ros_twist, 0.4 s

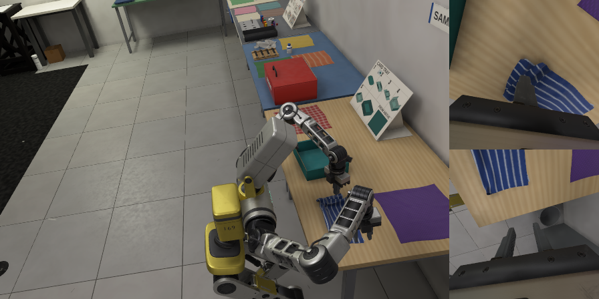R 399 -232 943, 9 0 -100, 100 -3 9, 36. L 416 98 849, 1 -2 -100, 39 -92 2, 0. Base. Camera 12 -1025 2006, -4 80 -59, 99 -7 -15

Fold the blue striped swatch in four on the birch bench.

right_twist: {linear: {x: 0.000, y: 0.000, z: 0.000}, angular: {x: 0.00, y: 0.00, z: 0.00}}
right_gripper: {position: 0.036}
left_twist: {linear: {x: -0.006, y: -0.014, z: -0.043}, angular: {x: 0.04, y: 0.02, z: -0.31}}
left_gripper: {position: 0.000}
cmd_vel: {linear: {x: 0.000, y: 0.000}, angular: {z: 0.000}}
